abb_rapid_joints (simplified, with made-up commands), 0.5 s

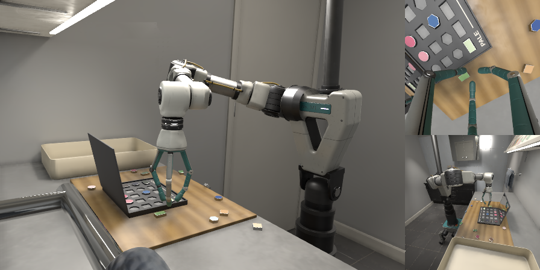R joints 113 35 -107 110 100 -79 -44, 579 -100 893, 0 0 -100, -45 90 0, 32, tips 0 -22 200, 19 11 199, -20 11 199. Torso joints 273. Base. Camera 968 600 1228, -57 -80 -18, -82 57 4
MoveAbsJ [112.9,35.3,-106.9,110.2,100.2,-78.8,-44.5], v10, fine, tool0;
g_MoveTo 31.6;
Set_thumb [0.0,-22.4,199.8];
Set_index [19.0,10.6,198.9];
Set_middle [-19.5,11.1,199.1];
Set_torso [273.2];
Set_base [0.0,0.0,0.0];

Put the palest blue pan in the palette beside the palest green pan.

MoveAbsJ [113.0,27.1,-104.5,118.4,100.8,-77.1,-25.6], v300, fine, tool0;
g_MoveTo 31.4;
Set_index [18.8,10.6,199.0];
Set_middle [-19.7,11.3,199.2];
Set_torso [277.0];
Set_base [-0.1,-0.2,0.0];
